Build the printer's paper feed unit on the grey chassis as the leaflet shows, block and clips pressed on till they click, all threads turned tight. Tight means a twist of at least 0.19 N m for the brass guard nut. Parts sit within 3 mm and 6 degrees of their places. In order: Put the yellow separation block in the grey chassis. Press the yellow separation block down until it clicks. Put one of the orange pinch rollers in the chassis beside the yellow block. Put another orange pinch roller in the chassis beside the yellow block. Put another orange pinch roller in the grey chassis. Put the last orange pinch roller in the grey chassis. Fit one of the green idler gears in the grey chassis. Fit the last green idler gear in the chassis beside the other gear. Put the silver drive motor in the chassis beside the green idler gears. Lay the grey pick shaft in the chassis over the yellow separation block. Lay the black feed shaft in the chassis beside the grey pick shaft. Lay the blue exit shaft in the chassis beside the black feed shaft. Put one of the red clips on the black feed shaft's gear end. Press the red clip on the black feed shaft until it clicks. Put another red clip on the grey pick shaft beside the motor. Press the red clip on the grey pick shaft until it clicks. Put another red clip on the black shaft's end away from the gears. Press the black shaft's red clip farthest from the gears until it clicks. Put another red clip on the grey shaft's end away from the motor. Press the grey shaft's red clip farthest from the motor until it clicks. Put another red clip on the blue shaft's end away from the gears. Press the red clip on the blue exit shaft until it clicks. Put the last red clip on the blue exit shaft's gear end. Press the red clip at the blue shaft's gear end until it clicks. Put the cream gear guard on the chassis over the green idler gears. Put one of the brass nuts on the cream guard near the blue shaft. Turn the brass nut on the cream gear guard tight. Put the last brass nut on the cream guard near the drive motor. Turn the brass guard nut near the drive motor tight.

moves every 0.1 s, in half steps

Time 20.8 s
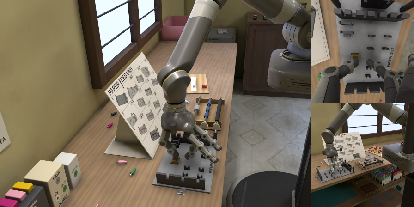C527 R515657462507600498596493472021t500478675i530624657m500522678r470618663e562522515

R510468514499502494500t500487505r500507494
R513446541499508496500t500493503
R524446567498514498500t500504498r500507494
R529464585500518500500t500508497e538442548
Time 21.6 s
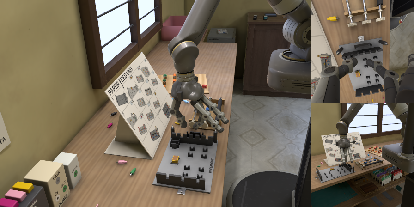C527 R526643491508600495587491451024t500474676i530624657m500522678r470625657e576502533

R532486595502530500500
R532488595502540500500
R532488595502546500500
R531490597502552500500
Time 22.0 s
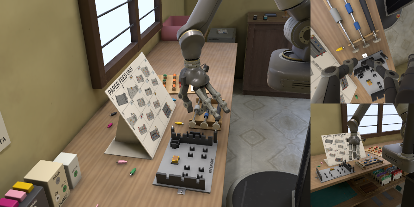C527 R533640512505600494569492428023t500475676i530624657m500522678r470625657e587495541

R529492597502556498500
R525492600502560498500
R517494599502562500500
R509496595502566500500
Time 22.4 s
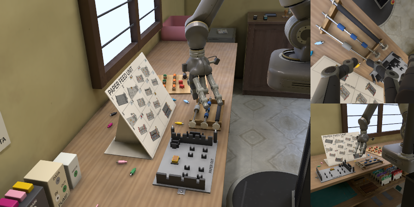C527 R538638532502600493535493407023t500475676i530624657m500522678r470625657e595490547

R504498592502568500500
R500500589502570500500e505496507
R499500587502570498500e501500504
R497498587502568498500e498502510
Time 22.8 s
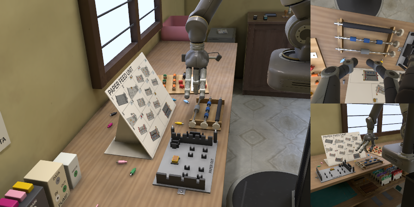C527 R538638554498600494475493403023t500475676i530624657m500522678r470625657e597489550

R498498589502570498500
R498498589502570498500
R498500589502568498500
R496500589502568500500
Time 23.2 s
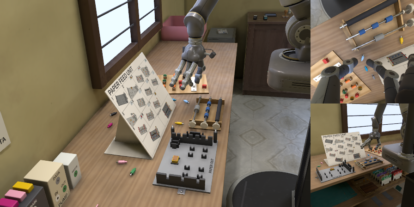C527 R538638575497600496428495431023t500475676i530624657m500522678r470625657e595491553

R490504590502568500500
R476510589502566498500
R458516584502558498500
R441524577502546500500
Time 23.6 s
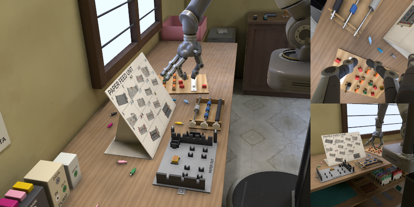C527 R532640595496600499403496475023t500475676i530624657m500522678r470625657e587496558

R435528570502538500500
R431530567502536500500
R442532553502530500500
R463532534502518500500
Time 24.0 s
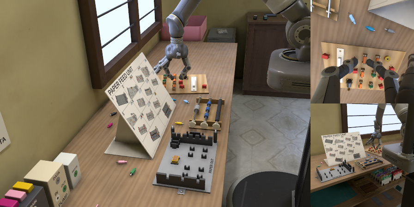C527 R518647609497600500400497503023t500475676i530624657m500522678r470625657e574508563

R483524515500508502500
R495510505
hold
R500500498
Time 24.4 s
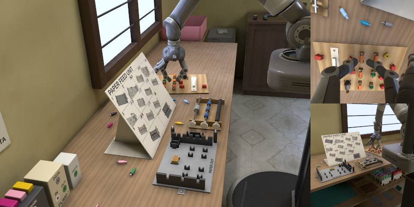C527 R516650611497600500400497507023t500475676i530624657m500522678r470625657e571511565

hold
hold
hold
R500498498
hold
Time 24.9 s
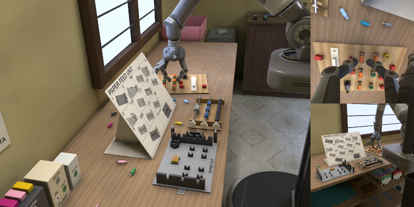C527 R516650611497600500400497506023t500475676i530624657m500522678r470625657e572511565

hold
hold
R500512502
R500524502
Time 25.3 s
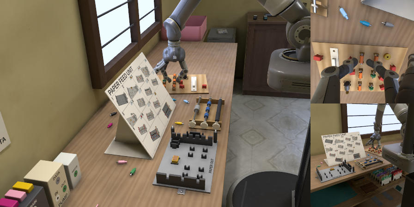C527 R516651611497600500400497506023t500475676i530624657m500522678r470625657e571512565

R501536504e483520503
R501540504
R500532502
R500522502502500502500
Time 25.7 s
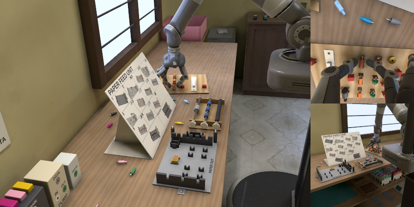C527 R516659612496600500400496506023t500475676i530624657m500522678r470625657e568516567

hold
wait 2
R500500500
Rt500505500m500496500
Rt500506500
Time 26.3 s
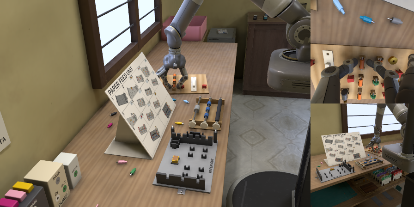C527 R516660612496600501400496506022t500476676i530624657m500521678r470625657e567517567

Rm500496500
Rt500506500m500496500
Rt500506500m500496500
Rt500506500m500496500
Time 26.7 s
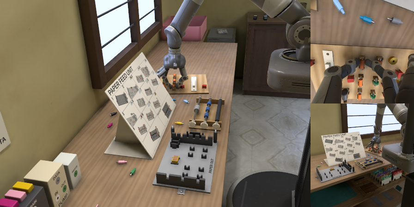C527 R516660612496600501400496506011t500482676i530624657m500517678r470625657e567517567

Rt500502499m500498499
Rt500504498i500496503m500492497r500498502
Rt500507496i500493506m500486494r500494505
Rt500509496i500492506m500485494r500490508
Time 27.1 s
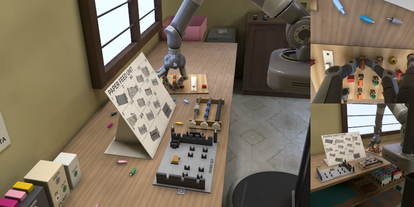C527 R516660612496600501400496506009t500484676i530621660m500516678r470623659e567517567

Rt500510496i500492506m500485494r500491507
R500492500i500492506r500492506
R500482500i500492505r500492505
R500466500i500492505r500492505
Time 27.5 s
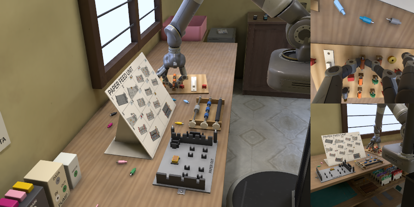C527 R516658612496600501400496506008t500484676i530612667m500516678r470612667e568516567

R500456500i500492505r500492505
R500470500i500492505r500492505
Ri500492504r500492505
R500500500i500492504r500493504
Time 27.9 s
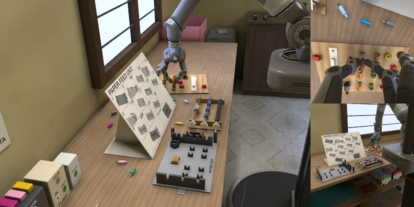C527 R516652612496600501400496506008t500484676i530602672m500516678r470603673e571512565

Ri500492504
R503496496
R513484482500496500500
R526470466500494500500
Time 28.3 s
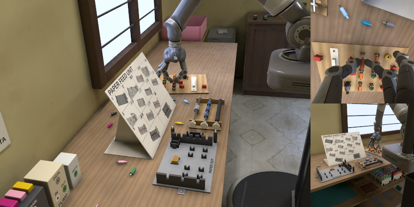C527 R517650610496600501400496505008t500484676i530595676m500516678r470599675e572510564

R542454449500492500500
R550444438500490498500
R553442432500488498500
R551444430498482498500
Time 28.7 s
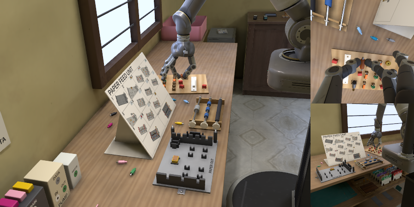C527 R527639597495600501400495498008t500484676i530594676m500516678r470598675e584498555

R542452422498468498500
R532460414498452498500
R520470410500438498500
R512480411500430498500
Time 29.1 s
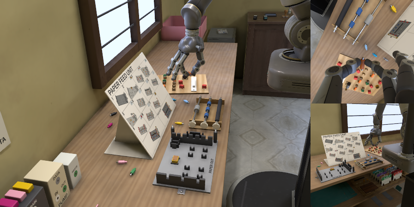C527 R535630579496600499407496463008t500484676i530594676m500516678r470598675e598489549

R508484412498428498500
R507484414498430498500
R508484412500430498500
R506486410500428498500
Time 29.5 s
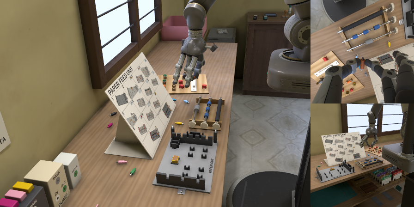C527 R537626559498600498441497420008t500484676i530594676m500516678r470598675e605486545

R500496409498430500500
R495508406498430500500
R491518403498432500500
R487524400498434500500
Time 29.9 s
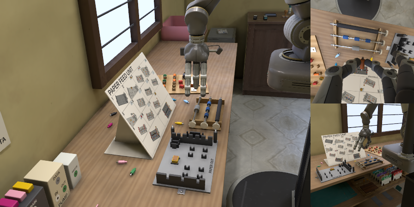C527 R536627540499600497485497401008t500484676i530594676m500516678r470598675e604486541

R487528400500434500500e460516474
R487528402500434500500e458518472
R487530402498436500500e456522476
R484532406498438500500
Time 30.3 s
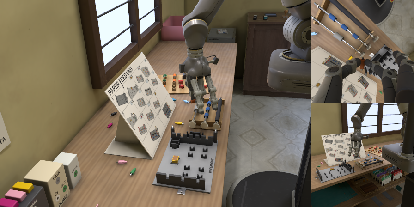C527 R533634515502600497542497409008t500484676i530594676m500516678r470598675e594490535

R482536405498438502500
R481540405498440502500
R480542409500440500500
R479544411500442500500
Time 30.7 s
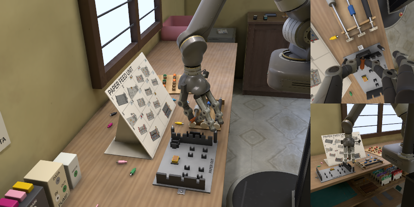C527 R529643494504600498579496439008t500484676i530594676m500516678r470598675e582498529

R479546411498444502500
R482546418498446502500
R488540441500462502500
R494534468500480502500
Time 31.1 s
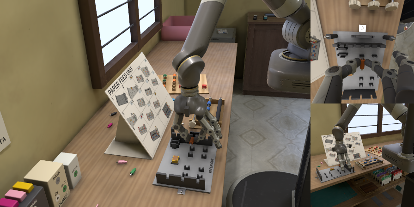C527 R525653477504600500596496474008t500484676i530594676m500516678r470598675e571509521

R496518489498492502500
hold
R500500502
hold
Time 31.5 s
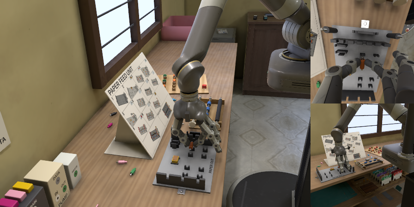C527 R524655475504600499597496477008t500484676i530594676m500516678r470598675e569511520

hold
R500506500
R500512500500498500500
R500518500
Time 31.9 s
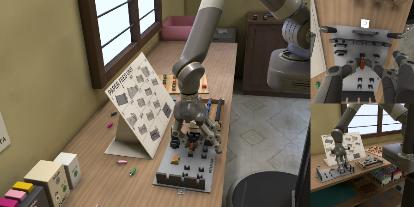C527 R525657475504600499597496478008t500484676i530594676m500516678r470598675e568512520

R500522502
R500518502
R500512500
R500506500
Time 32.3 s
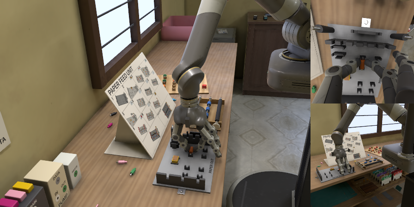C527 R524661475504600499597496478008t500484676i530594676m500516678r470598675e566514519

hold
hold
Rt500506498m500488496r500499500
Rt500502499m500496498
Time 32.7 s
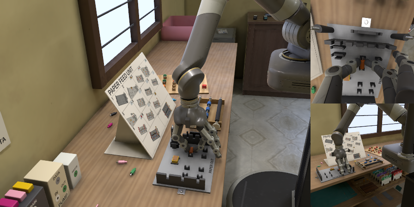C527 R524661475504600499597496478008t500484676i530594676m500516678r470598675e566515519

Rt500499500m500501500r500501500
Rt500498500m500502500r500501500
Rt500497500m500503500
hold
hold
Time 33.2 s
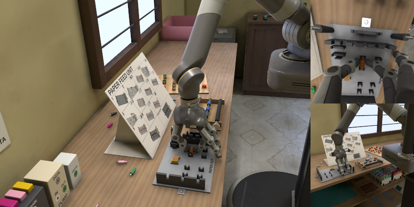C527 R524661475504600499597496478013t500482676i530594676m500518678r470599675e566515519

Rt500497500i500513494r500511494
Ri500520489r500518488
Ri500523486r500518488
Ri500518487r500514490
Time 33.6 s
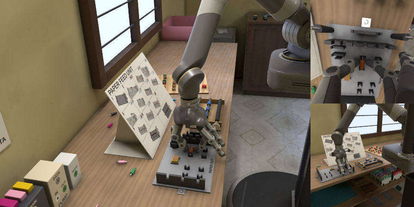C527 R525661475504600499597496478017t500479676i530612667m500520678r470613666e566515519

Ri500512491r500510492
Ri500507494r500506494
R500496500r500504496
R500480500i500502498r500505496
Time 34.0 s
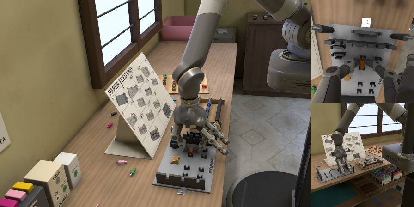C527 R524661475504600499597496478018t500478676i530623658m500520678r470620661e566514519

R503462505500502500500r500503497
R510446526500510500500r500505496e536458517
R517440552500520500500r500502498
R525450576500528500500
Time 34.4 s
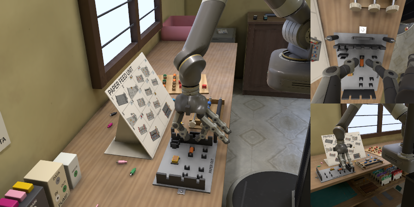C527 R526650481503600499595497470018t500478676i530624657m500520678r470624658e574506523

R529466589500534500500
R530472593500536498500
R530474595500536498500
R527474596500540498500
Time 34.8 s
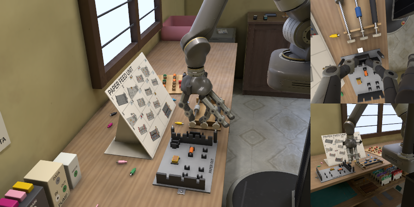C527 R533643502502600498584497445018t500478676i530625657m500520678r470624657e584496533

R523476598500546498500
R521478599500550498500
R517478599498552498500
R513480600498556498500
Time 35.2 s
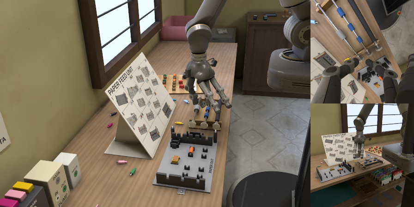C527 R537638521502600496562496421018t500478676i530625657m500520678r470624657e595490542

R510484601498560498500
R505490596498566498500
R498494591498570498500e508498514
R493498586498570498500
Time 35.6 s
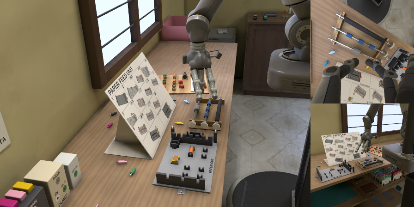C527 R539635543501600493516493402018t500478676i530625657m500520678r470624657e599488547

R491500584500568500500
R491502584500570500500
R491502582498570502500
R491502582498570502500
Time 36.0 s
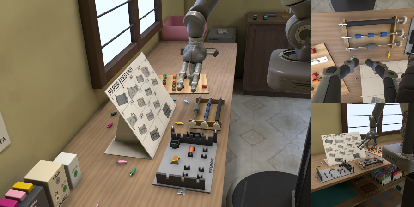C527 R537635564496600492456491411018t500478676i530625657m500520678r470624657e598489551

R491500582500570502500
R493502582500570502500
R491502582500568502500
R481504584500568502500
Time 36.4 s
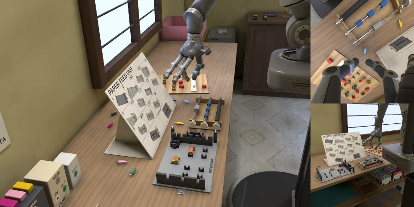C527 R535636583491599494416489447018t500478676i530625657m500520678r470624657e596491555

R469510584500564502500
R450518576500550502500e449532515
R435524568502538502500
R424526561502528502500
